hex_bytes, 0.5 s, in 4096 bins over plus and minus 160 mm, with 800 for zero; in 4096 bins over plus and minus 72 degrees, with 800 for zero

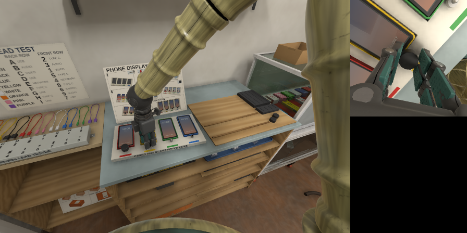R -120 488 407, 0 100 -1, 55 0 -84, 30. Base. Camera 1390, 0 65 76, 100 0 0

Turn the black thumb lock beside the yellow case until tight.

8008008008077F5989C69800800800
